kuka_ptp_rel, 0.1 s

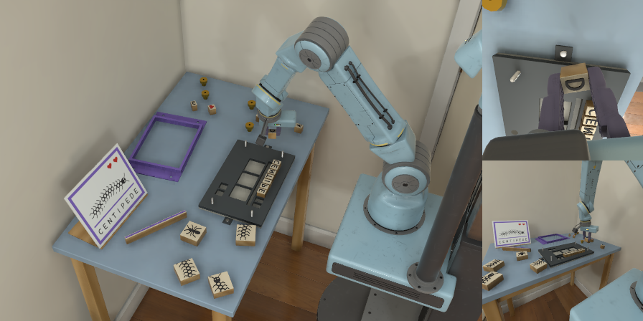R joints -10 33 -27 124 3 21 45, 478 -124 80, 8 -22 -97, -94 -33 0, 23. Torso joints 462. Base. Camera 34 1140 1331, 27 -64 -72, -92 -39 0

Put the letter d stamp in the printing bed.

PTP_REL {A1 -5.67, A2 0.18, A3 -2.22, A4 0.92, A5 0.80, A6 1.10, A7 4.58}
GRIP(0.2)
